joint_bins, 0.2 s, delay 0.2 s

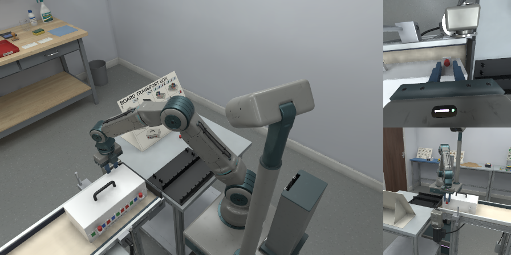R joints -23 35 3 87 -2 58 26, 572 236 140, 0 0 -100, 1 -100 0, 28. Torso joints 561. Base. Camera -246 622 1090, 51 -57 -65, -75 -67 -1

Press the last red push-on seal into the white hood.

141 125 124 131 130 128 122 64 128 128 128 128
